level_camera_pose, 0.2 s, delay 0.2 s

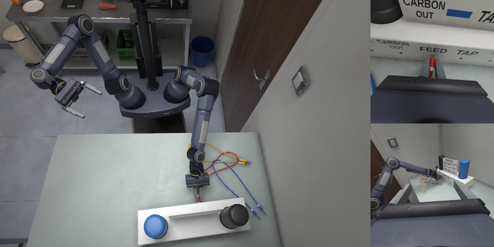R -363 740 477, 89 18 -41, -43 8 -90, 110. L 107 1076 160, 9 64 -76, -99 -1 -13, 13. Base. Camera 1130, 3 88 47, 100 -4 0
R409685369589518459457508410110 L527769290509564424401499487013 B500500500

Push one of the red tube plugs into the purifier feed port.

L527769286509563423401499487000
